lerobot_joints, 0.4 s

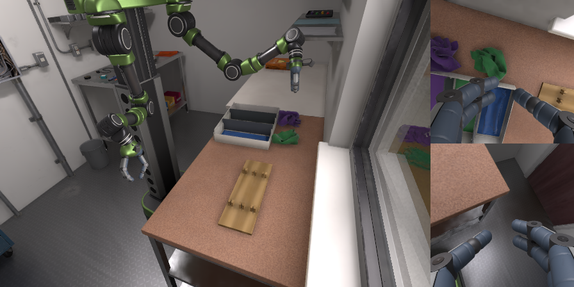R joints 61 -22 133 34 -108 41, 298 -448 140, 39 -42 -82, -24 -91 35, 26, tips 0 -22 145, 12 21 147, -12 21 147. L joints 11 46 79 42 -106 115, 718 277 331, 11 1 -99, 33 -94 2, 19, tips 0 22 140, 12 -13 147, -12 -16 148. Torso joints 680. Base. Camera 996 -829 768, -48 67 -57, 84 54 -6
{"right_j1.pos": 60.8, "right_j2.pos": -22.1, "right_j3.pos": 133.0, "right_j4.pos": 33.8, "right_j5.pos": -107.9, "right_j6.pos": 40.7, "right_grip.pos": 20, "right_thumb_x.pos": 0.0, "right_thumb_y.pos": -22.2, "right_thumb_z.pos": 145.3, "right_index_x.pos": 11.5, "right_index_y.pos": 20.7, "right_index_z.pos": 146.9, "right_middle_x.pos": -11.5, "right_middle_y.pos": 20.7, "right_middle_z.pos": 146.6, "left_j1.pos": 11.5, "left_j2.pos": 45.9, "left_j3.pos": 78.9, "left_j4.pos": 42.1, "left_j5.pos": -106.3, "left_j6.pos": 114.7, "left_grip.pos": 15, "left_thumb_x.pos": 0.0, "left_thumb_y.pos": 22.1, "left_thumb_z.pos": 140.4, "left_index_x.pos": 11.5, "left_index_y.pos": -12.9, "left_index_z.pos": 147.2, "left_middle_x.pos": -11.5, "left_middle_y.pos": -15.8, "left_middle_z.pos": 148.0, "t1.pos": 679.8, "forward.pos": 0.0, "left.pos": 0.0, "turn_left.pos": 0.0}

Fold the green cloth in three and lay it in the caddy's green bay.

{"right_j1.pos": 60.8, "right_j2.pos": -22.1, "right_j3.pos": 133.0, "right_j4.pos": 33.8, "right_j5.pos": -107.9, "right_j6.pos": 40.7, "right_grip.pos": 20, "right_thumb_x.pos": 0.0, "right_thumb_y.pos": -22.2, "right_thumb_z.pos": 145.2, "right_index_x.pos": 11.5, "right_index_y.pos": 20.5, "right_index_z.pos": 146.9, "right_middle_x.pos": -11.5, "right_middle_y.pos": 20.8, "right_middle_z.pos": 146.6, "left_j1.pos": 15.2, "left_j2.pos": 38.4, "left_j3.pos": 74.1, "left_j4.pos": 40.5, "left_j5.pos": -101.9, "left_j6.pos": 103.1, "left_grip.pos": 26, "left_thumb_x.pos": 0.0, "left_thumb_y.pos": 25.9, "left_thumb_z.pos": 143.0, "left_index_x.pos": 11.5, "left_index_y.pos": -23.0, "left_index_z.pos": 147.8, "left_middle_x.pos": -11.5, "left_middle_y.pos": -23.2, "left_middle_z.pos": 148.0, "t1.pos": 679.8, "forward.pos": -0.1, "left.pos": -0.1, "turn_left.pos": 0.0}
